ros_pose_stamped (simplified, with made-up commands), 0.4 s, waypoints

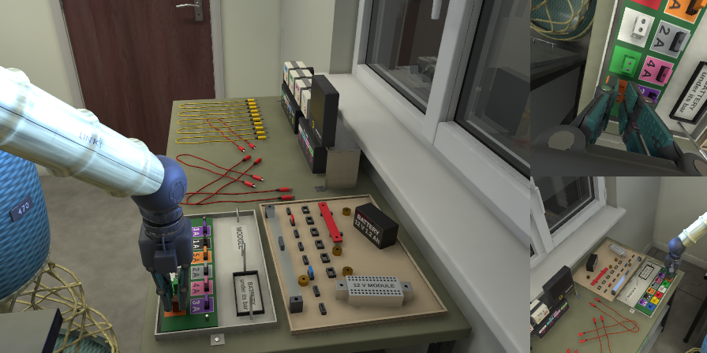R 550 -96 49, 1 0 -100, 95 31 1, 12. Base. Camera 804 -603 620, -15 84 -51, 98 18 0
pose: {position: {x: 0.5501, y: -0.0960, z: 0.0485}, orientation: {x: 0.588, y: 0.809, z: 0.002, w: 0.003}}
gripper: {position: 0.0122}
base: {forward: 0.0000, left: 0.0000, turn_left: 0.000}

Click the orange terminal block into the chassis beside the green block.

pose: {position: {x: 0.5501, y: -0.0953, z: 0.0338}, orientation: {x: 0.588, y: 0.809, z: -0.001, w: -0.001}}
gripper: {position: 0.0004}
base: {forward: 0.0001, left: 0.0000, turn_left: 0.001}
